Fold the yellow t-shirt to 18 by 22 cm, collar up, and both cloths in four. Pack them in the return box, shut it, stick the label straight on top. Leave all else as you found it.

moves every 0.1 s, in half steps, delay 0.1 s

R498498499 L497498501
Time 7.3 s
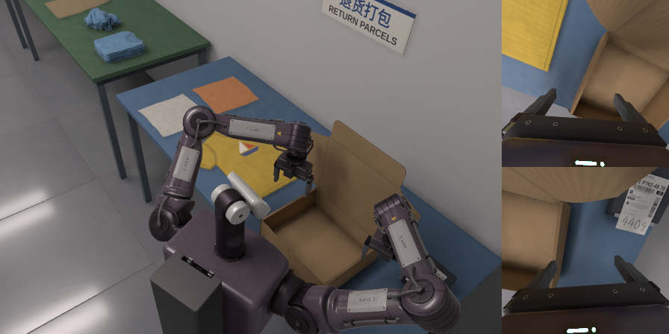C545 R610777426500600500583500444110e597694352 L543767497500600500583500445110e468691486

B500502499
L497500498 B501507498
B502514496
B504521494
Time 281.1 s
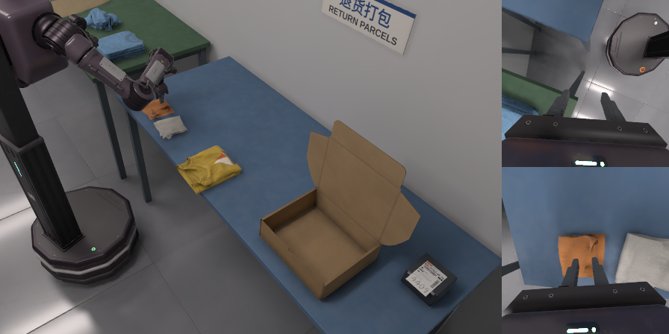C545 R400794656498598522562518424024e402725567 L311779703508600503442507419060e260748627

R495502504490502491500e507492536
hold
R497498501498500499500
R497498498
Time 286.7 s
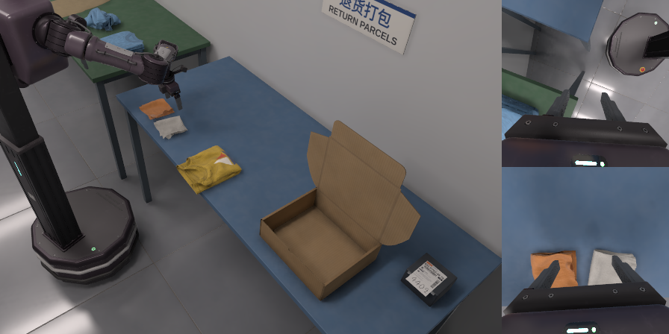C545 R418793649511599509562500422100e417701573 L311779702508600503442507419060e260749627

R507498497499500502464
R518500491
R530502484498500503500
R536508479497502505500
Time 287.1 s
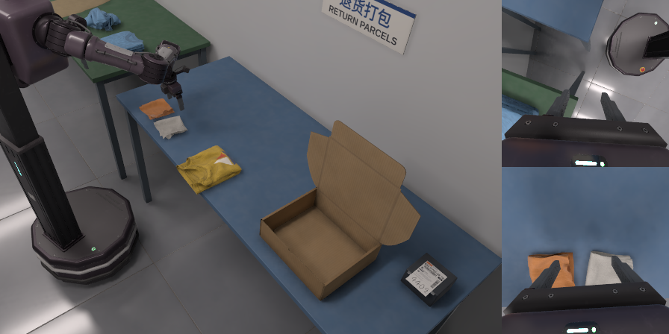C545 R421793648510599508562500422091e417700572 L311779703508600503442507419060e260749627

R542512478497502505500
R542518478495500504500
R536524479494500506500
R526528479496500507500
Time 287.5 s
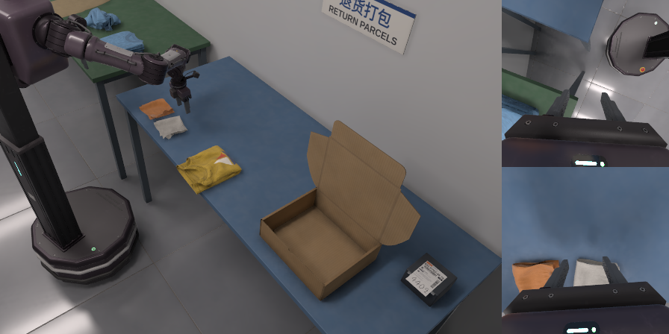C545 R430797643506600505562500421064e418700571 L311779702508600503442507419060e260749627

R520530482497500505500
R512532482
R507536486
R504536491
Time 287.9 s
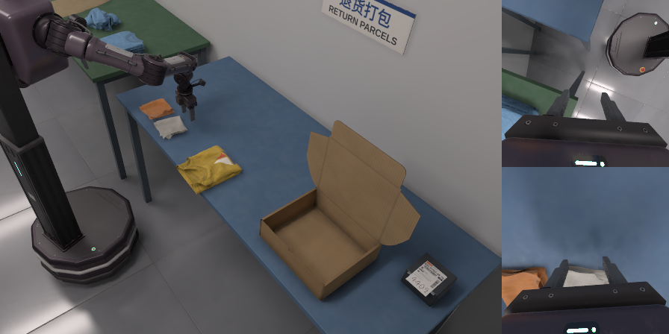C545 R435805639502600502562500421064e417702572 L311779703508600503442507419060e260749627

R501528496
R499520497
R498510499
hold
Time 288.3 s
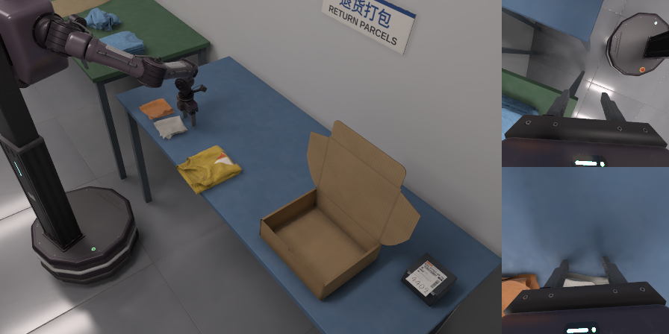C545 R436811638503600502562500421064e416705574 L311779703508600503442507419060e260749627

hold
hold
R493498496
R490498493
R485498490
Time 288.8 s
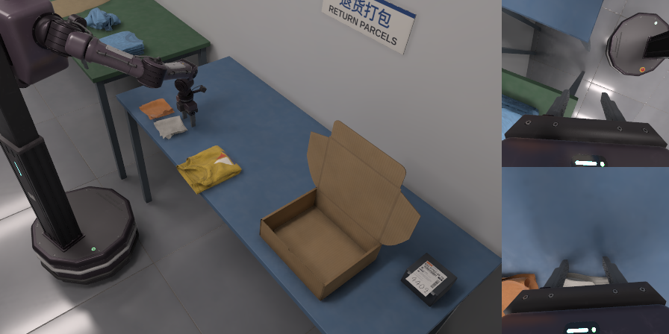C545 R435811638503600502562500421064e416705573 L311779703508600503442507419060e260749627

R482498488
R478498483
R476496482
R475496480e502494489
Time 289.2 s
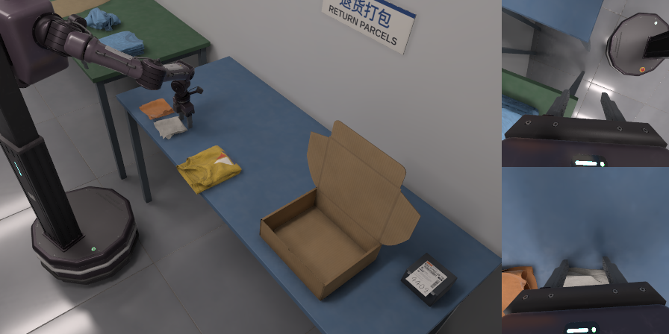C545 R431811635503600503562500421064e416705570 L311779703508600503442507419060e260749627

R475498480e502492489
R473498482
R475498480
R476498482
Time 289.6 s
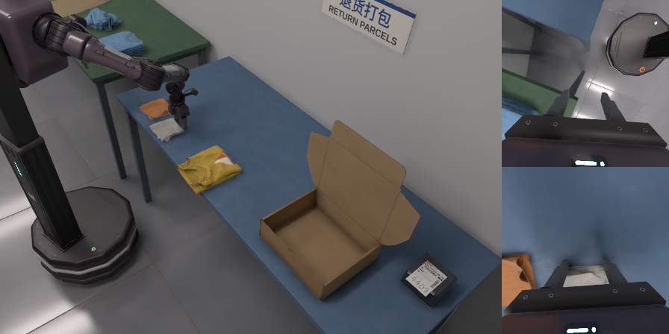C545 R426811630503600502562500421064e416703566 L311779703508600503442507419060e260749627

R476498482497500501500
R475498480
R475498480500500500500
R478498483
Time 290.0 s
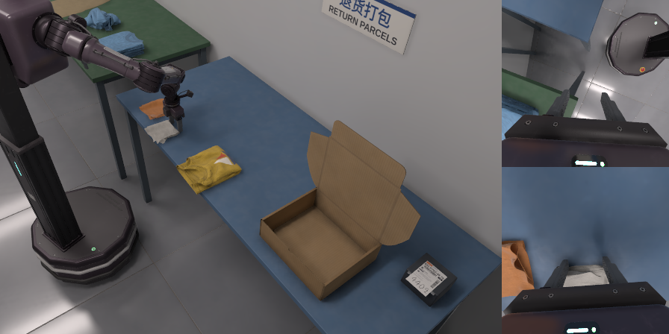C545 R421811626503600501562499421064e416703562 L311779703508600503442507419060e260749627

R480498487
R485498490
R488498492
hold
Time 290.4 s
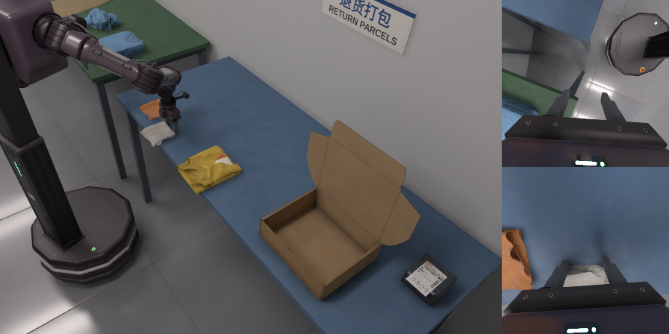C545 R418811624503600502562500421064e416702559 L311779702508600503442507419060e260749627

hold
hold
hold
R504494505
R509486511
